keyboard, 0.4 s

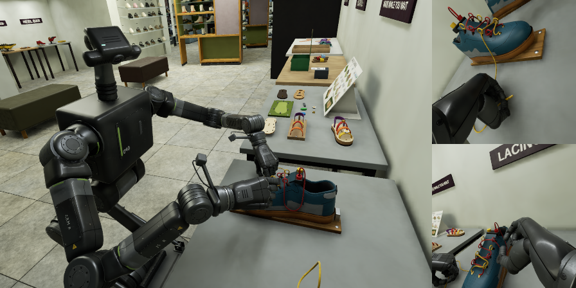R 110 443 567, 49 52 70, 86 -40 -30, 5, tips 18 33 106, 18 62 108, 6 44 74, -10 40 66, -21 39 60. L 147 611 820, 0 100 0, -39 0 92, 0, tips 18 -38 106, 19 -52 108, 7 -44 72, -10 -40 64, -21 -39 58. Base. Camera 607, -3 47 88, 100 6 0

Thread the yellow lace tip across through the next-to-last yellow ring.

R> d14 f17 w3 i6 e1 L> d1 r8 q1 middle 0 0 -4 ring 0 0 -4 little 0 0 -3
